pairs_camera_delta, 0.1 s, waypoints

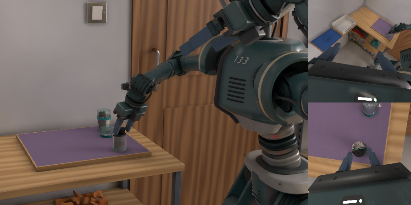R -116 98 1710, -35 76 54, 72 -15 67, 45. L 95 -107 903, -67 45 59, 59 -16 79, 110. Base. Camera 608, 3 -97 -24

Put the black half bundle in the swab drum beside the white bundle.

R: position x=+0 y=+8 z=+2 rotation rx=+0.3 ry=+0.0 rz=+0.0 grip=-4 | L: position x=+0 y=+0 z=+0 | base forward=+0 left=+0 turn_left=+0.0
